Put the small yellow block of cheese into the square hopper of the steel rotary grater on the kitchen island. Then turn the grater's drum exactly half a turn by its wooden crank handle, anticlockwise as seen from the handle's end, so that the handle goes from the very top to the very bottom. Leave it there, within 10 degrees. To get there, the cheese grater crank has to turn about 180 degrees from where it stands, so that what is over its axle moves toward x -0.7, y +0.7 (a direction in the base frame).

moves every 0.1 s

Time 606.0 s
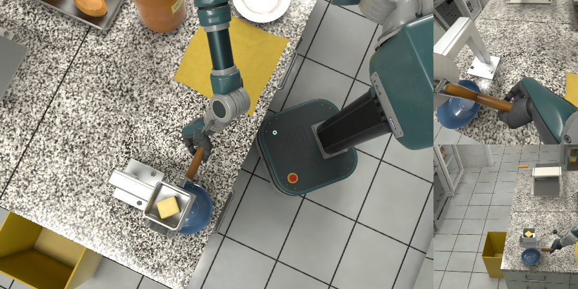C583 R486766279508574434418543538005t515529624i516555624m507545561r490543556l478542551e497678370

Rt504508498i500498499m500500501
R500499499t501502500i500499500
R501498499t500499500i500501500
R501497499t500499500i500502500
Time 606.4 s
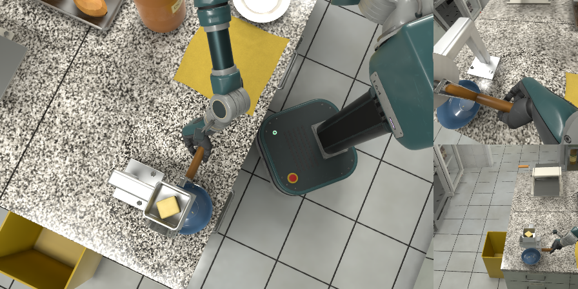C583 R486766279508574434418542538007t515528624i516555624m507545561r490543556l478542551e497678370

R502497498t500498500i500502500
R502496498500500501500i500502500
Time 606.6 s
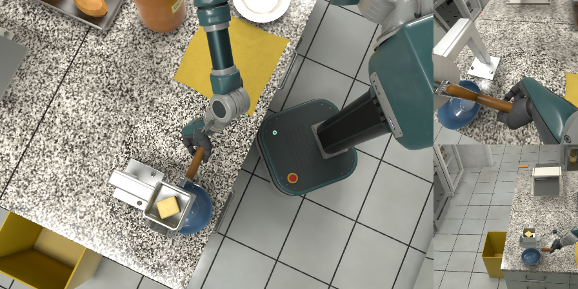C583 R486766279507574433418543538009t514526624i516557624m507545562r490543556l478542551e497678370

R503496499t500494500i499509500m500500502r500499502l500499501
R502496500t501489500i499518500m500497504r500500504l500498504
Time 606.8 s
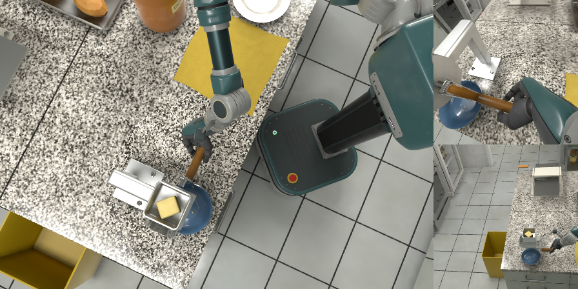C583 R486765278507574434418542538012t514525624i516561625m507545562r490542556l478542551e497678370

R502496501t500485500i499525499m499500505r500499503l500499503
R503496505t501483500i500522500m499498507r500498506l501499505
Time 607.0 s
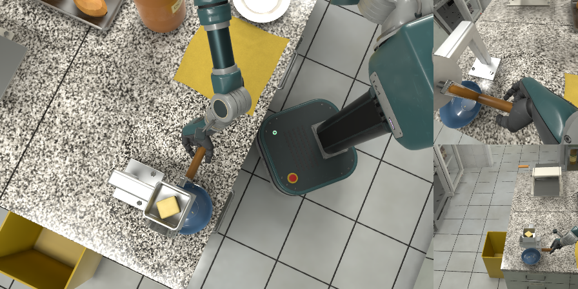C583 R486764279507574433418542538027t515517624i515575625m507543566r490542559l478540554e497677370

R505495510t500486500i500515500m500500506r500498505
R508492518t500492500i500506501m500500506r500500504l500500503
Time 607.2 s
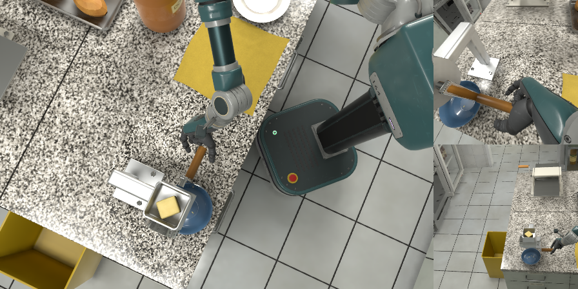C583 R487763281507574433418542538043t515507624i515587625m506543570r490540563l479540556e498677373

R511489523t500498500m500501504r500500502l500500502e513498530
R514483529r500500502l500500502e519497538
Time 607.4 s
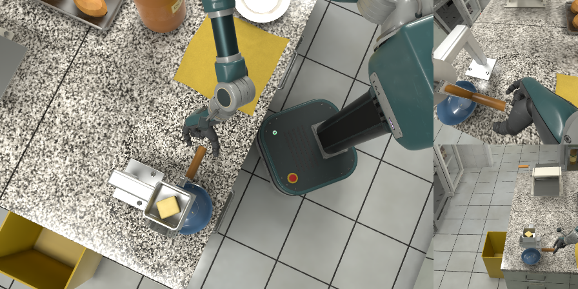C583 R488761285507574434418542538047t515504624i515589625m506543573r490541564l478540558e500676378

R516478531l501499502
R515474526
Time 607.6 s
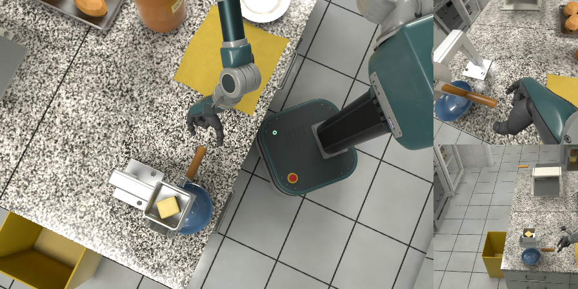C583 R491757292507574433418542538046t515505624i515589625m506544574r490540565l478539559e505674387

R512475518
R508478509
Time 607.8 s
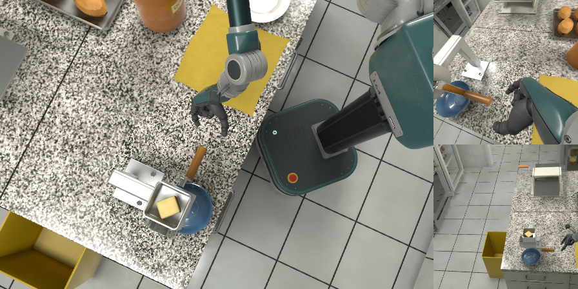C583 R494753296507574433418542538046t515505624i515589625m506544574r490540566l479539559e508672392

R504482503
R502490500
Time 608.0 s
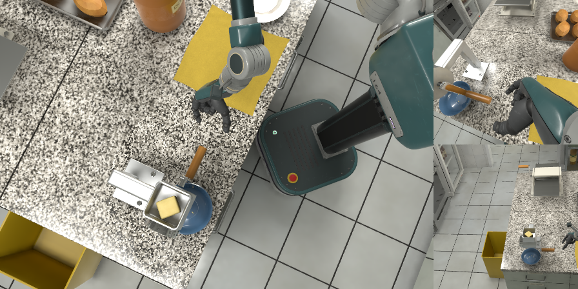C583 R495748298507574433418542538046t515505624i515589625m506544574r490540566l479539560e510670395

hold
hold
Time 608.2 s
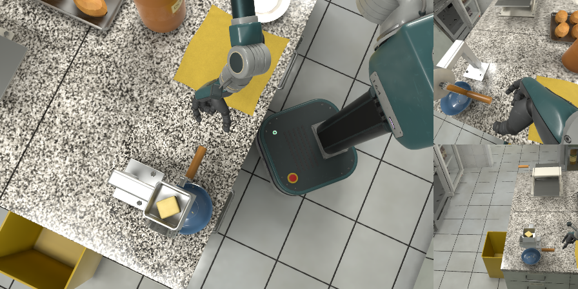C583 R495747298507574434418542538046t515505624i515589625m506544574r490540566l479539560e510670395

hold
hold
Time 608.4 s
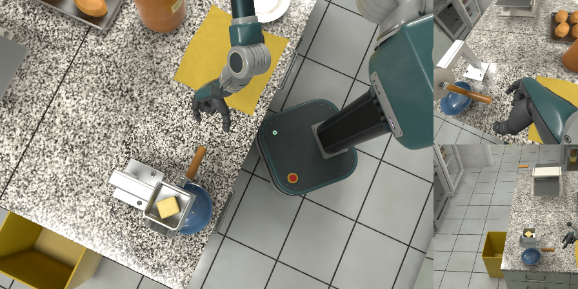C583 R495747298507574434418542538046t515505624i515589625m506544574r490540566l479539560e510670395

hold
hold
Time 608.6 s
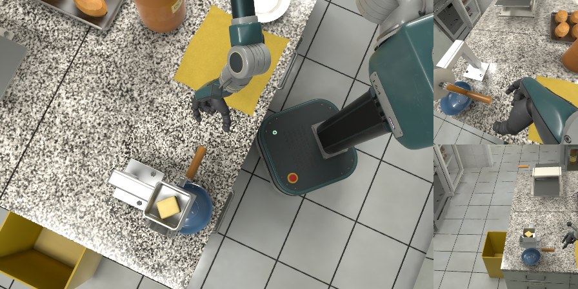C583 R495747298507574434418542538046t515505624i515589625m506544574r490540566l479539560e510670395

hold
hold
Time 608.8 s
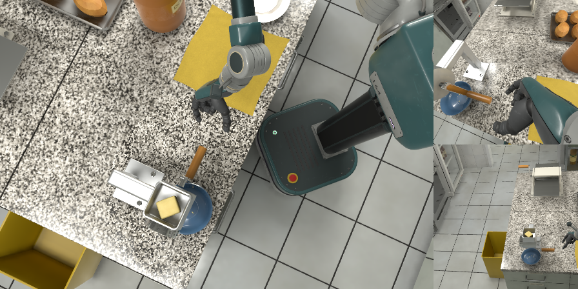C583 R495747298507574434418542538046t515505624i515589625m506544574r490540566l479539560e510670395

done
